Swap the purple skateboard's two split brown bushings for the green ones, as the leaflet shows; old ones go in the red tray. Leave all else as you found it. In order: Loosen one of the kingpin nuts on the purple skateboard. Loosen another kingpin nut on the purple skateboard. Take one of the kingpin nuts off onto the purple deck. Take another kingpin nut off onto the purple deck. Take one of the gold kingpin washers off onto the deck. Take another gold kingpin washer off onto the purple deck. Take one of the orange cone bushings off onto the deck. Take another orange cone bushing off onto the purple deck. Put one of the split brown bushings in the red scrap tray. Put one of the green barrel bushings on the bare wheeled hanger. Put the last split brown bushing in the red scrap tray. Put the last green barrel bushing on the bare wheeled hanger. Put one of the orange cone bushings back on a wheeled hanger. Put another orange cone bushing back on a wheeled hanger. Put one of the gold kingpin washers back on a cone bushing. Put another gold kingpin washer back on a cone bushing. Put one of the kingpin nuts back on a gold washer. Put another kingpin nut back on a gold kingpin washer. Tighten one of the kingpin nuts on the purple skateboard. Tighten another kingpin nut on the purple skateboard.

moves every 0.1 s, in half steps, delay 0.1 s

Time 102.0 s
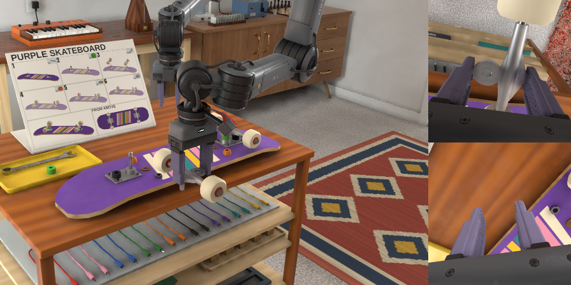C524 R469639621501600500600499494040e506563698 L493635501500600500424500435064e552583562

R412500433
R410500429
R410500429
R410502431
R410502431
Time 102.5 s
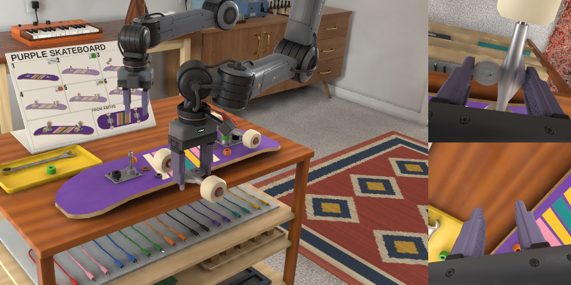C524 R445640602500600500600500494040e505579666 L493635501500600500424500435064e552583562

R410500431
R412500433
R412500433
R412502433
R412502431
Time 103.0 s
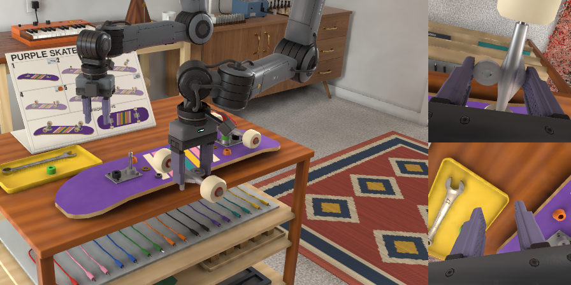C524 R420640583500600500600500494040e483584645 L493635501500600500424500435064e552583562

R412502433
R415508435
R423524438
R444556454
R468578474
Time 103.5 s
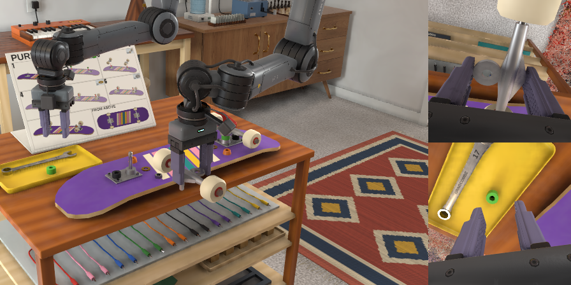C524 R399647566500600501600500494040e458579631 L493635501500600500424500435064e552583562

R487574493
R498554498
R502528500
hold
hold
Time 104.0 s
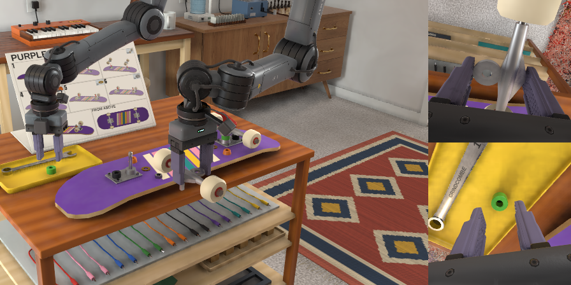C524 R397659565500600500600500494040e453577630 L493635501500600500424500435064e552583562

hold
hold
R500500500
R502500502
hold
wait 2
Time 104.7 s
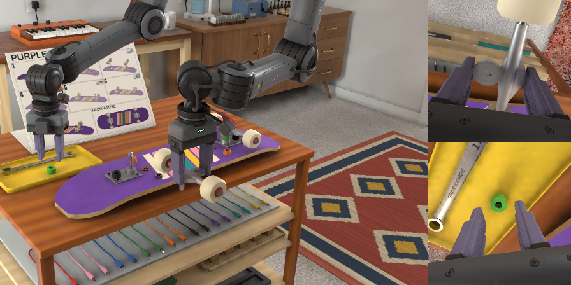C524 R398659566500600500600500494040e453577630 L493635501500600500424500435064e552583562

R498512500
R498526500
R498532500
R498534500
R498528500
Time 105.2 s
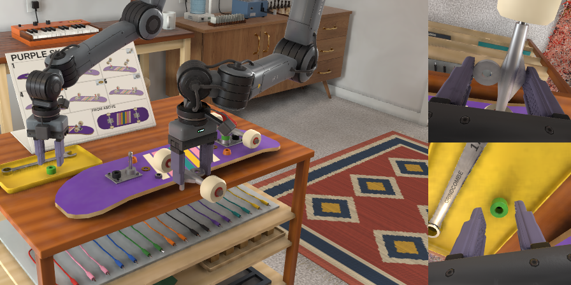C524 R397664566500600500600500494040e451576629 L493635501500600500424500435064e552583562

R500520500
R500510500
hold
hold
R500500498500500500460
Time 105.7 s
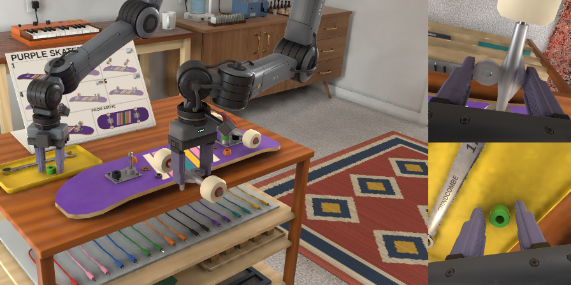C524 R397668566500600500600500494040e450575628 L493635501500600500424500435064e552583562

hold
hold
R500500500
hold
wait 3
R500482500
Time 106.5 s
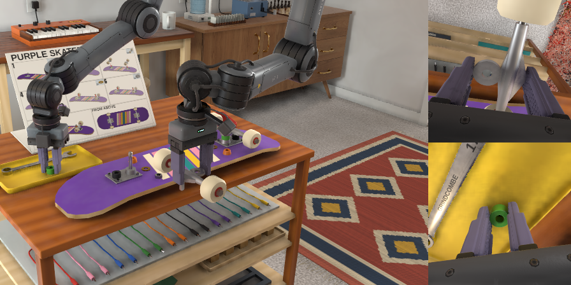C524 R397668566500600500600500494024e450575628 L493635501500600500424500435064e552583562

R500458498
R500434500
R502416500
R502406500
R506406498
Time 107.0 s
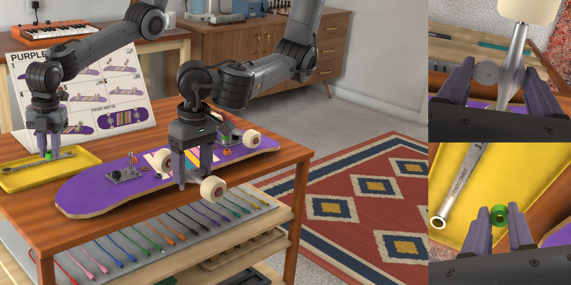C524 R397652566500600500600500494024e456578631 L493635501500600500424500435064e552583562

R533426489
R565452481
R588476475
R596488472
R598492472
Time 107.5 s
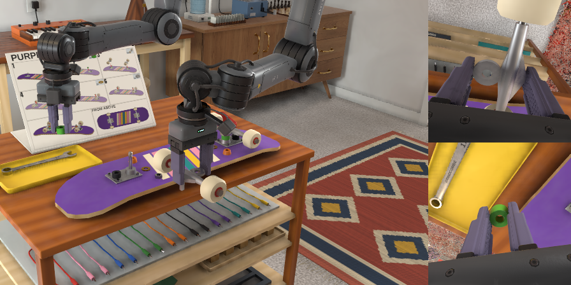C524 R412637562500600500600500494024e469581631 L493635501500600500424500435064e552583562

R596494472
R596494472
R596492472
R594492472
R588494473
